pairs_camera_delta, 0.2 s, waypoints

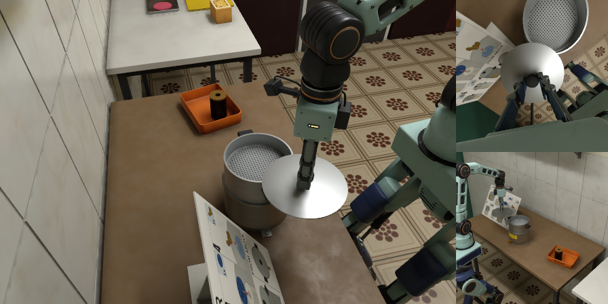R 150 38 679, 3 72 69, 30 -67 68, 30. Camera 761, -3 -72 -70

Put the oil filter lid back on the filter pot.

position x=-31 y=-35 z=+28 rotation rx=+0.2 ry=-0.1 rz=+0.2 grip=-9
